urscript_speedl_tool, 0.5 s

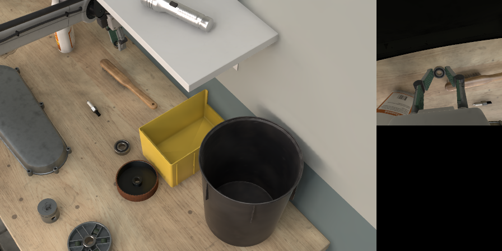R -219 1250 1261, 5 100 4, 60 0 -80, 32. Camera 2210, 0 80 60, 100 -1 0

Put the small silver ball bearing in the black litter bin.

speedl(in_tool([-0.034, 0.036, -0.020, 0.00, 0.00, 0.00]), a=5)
rq_move(255)
